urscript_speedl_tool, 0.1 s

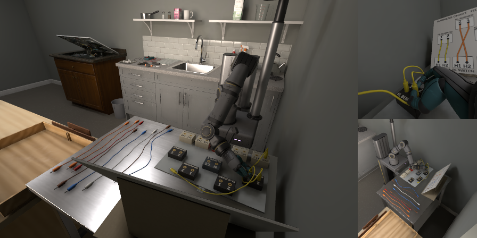R 265 481 457, 79 56 -25, -22 -13 -97, 2, tips 17 28 91, 16 47 92, 6 38 53. Base. Camera 621, 1 49 87, 100 -1 0

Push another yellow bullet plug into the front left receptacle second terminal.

speedl(in_tool([-0.013, 0.001, 0.008, -0.08, 0.00, -0.12]), a=5)
rq_move(255)
set_thumb([0.000, 0.000, 0.000])
set_index([0.000, 0.000, 0.000])
set_middle([0.000, 0.000, 0.000])
set_base([0.000, 0.000, 0.00])
